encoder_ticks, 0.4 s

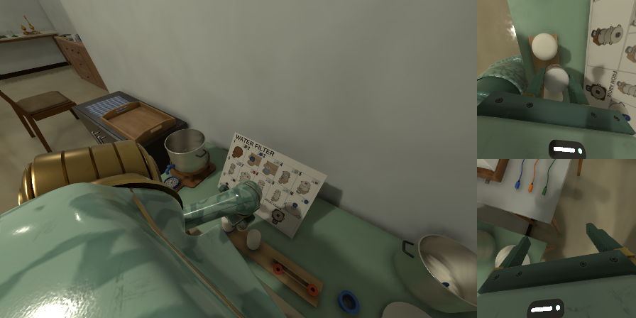R joints -22 39 23 129 49 -102 -97, 336 -512 248, 42 -43 -80, -71 -70 1, 110. L joints -10 25 -13 126 58 -132 -22, 284 294 130, 8 18 -98, 100 -5 7, 44. Torso joints 411. Base. Head 52 44. Camera 93 64 731, 44 56 -70, 79 -62 0
1801,2496,2309,3511,2604,883,949,110,1938,2333,1902,3479,2709,541,1801,44,411,0,0,2048,2638,2554

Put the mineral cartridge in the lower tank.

1801,2496,2310,3512,2605,882,949,110,1888,2442,2120,3536,2833,747,1536,34,410,0,0,2048,2637,2554
